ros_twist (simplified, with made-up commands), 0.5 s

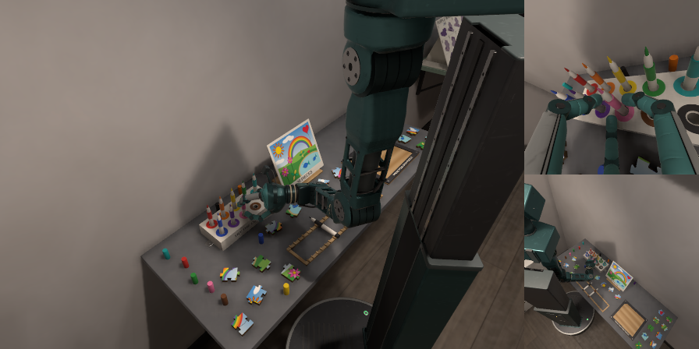R 393 -195 93, 86 -11 -50, -50 -42 -76, 34, tips 0 -25 152, 23 13 152, -21 12 152. Base. Camera 204 564 873, 12 -76 -64, -99 -11 -7

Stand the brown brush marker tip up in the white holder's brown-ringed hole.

twist: {linear: {x: -0.007, y: 0.001, z: 0.023}, angular: {x: 0.00, y: 0.00, z: 0.00}}
gripper: {position: 0.034}
thumb: {thumb_x: 0.000, thumb_y: -0.002, thumb_z: 0.000}
index: {index_x: 0.000, index_y: 0.000, index_z: 0.000}
middle: {middle_x: 0.000, middle_y: 0.000, middle_z: 0.000}
cmd_vel: {linear: {x: 0.000, y: 0.000}, angular: {z: 0.000}}
